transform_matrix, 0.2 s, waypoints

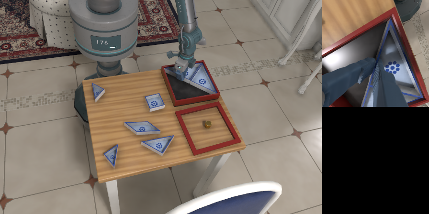R 393 348 27, -1 2 -100, -80 60 2, 2. Base. Camera 1236 44 1007, -56 15 -81, 13 99 9
matrix: -0.603 -0.798 -0.013 0.393 -0.798 0.602 0.017 0.348 -0.006 0.021 -1.000 0.027; gripper: 0.002
base: 0.000 0.000 0.000

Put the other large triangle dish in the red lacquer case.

matrix: -0.603 -0.798 -0.006 0.393 -0.798 0.603 0.006 0.348 -0.002 0.008 -1.000 0.025; gripper: 0.000
